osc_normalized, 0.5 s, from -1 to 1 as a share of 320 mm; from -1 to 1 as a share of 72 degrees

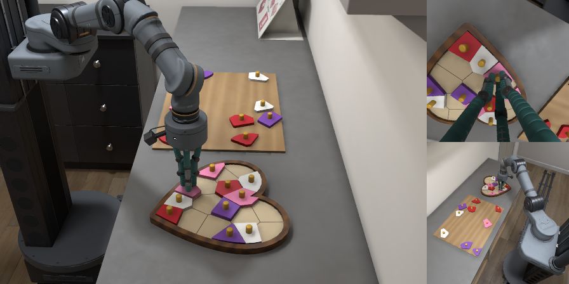R 529 -434 841, 0 1 -100, -91 42 1, 14. Base. Camera 659 -1394 1622, -6 83 -56, 100 7 0

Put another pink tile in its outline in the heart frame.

[-0.002, 0.000, -0.011, 0.007, 0.000, 0.000, 0.58, 0.000, 0.000, 0.000]
